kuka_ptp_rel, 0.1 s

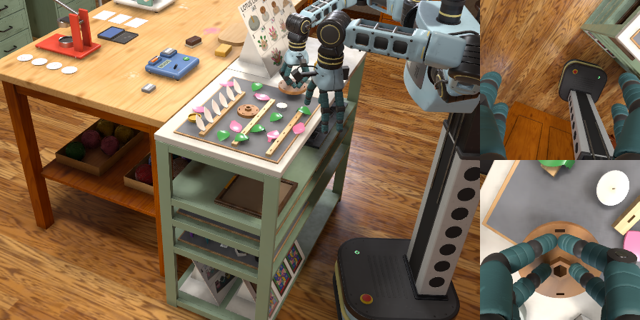R joints 87 66 -100 108 -91 76 -152, 444 -281 931, -2 7 -100, 97 23 0, 0, tips 19 -10 128, 19 6 126, -19 17 130, -19 -17 130. L joints -14 127 25 100 -53 90 -53, 431 349 1190, 0 0 -100, 24 -97 0, 112, tips 19 66 131, 19 -66 131, -19 -66 131, -19 66 131. Torso joints 740. Base. Camera 632 1559 1918, 0 -81 -59, -100 -2 3

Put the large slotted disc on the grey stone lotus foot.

R: PTP_REL {A1 1.18, A2 1.41, A3 0.94, A4 0.96, A5 0.93, A6 1.74, A7 0.98}
L: PTP_REL {A1 0.07, A2 -0.03, A3 -0.01, A4 0.06, A5 -0.01, A6 0.02, A7 0.03}
